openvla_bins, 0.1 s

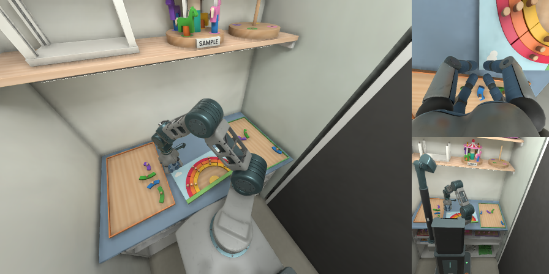R -198 179 819, 1 68 73, -17 72 -67, 25, tips 0 -22 157, 22 0 157, 0 22 157, -22 0 157. Base. Camera 789, 0 -69 -73

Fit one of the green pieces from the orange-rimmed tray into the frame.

111 131 126 128 124 123 39 128 128 128 128 128 128 128 128 128 128 128 128 128 128 128
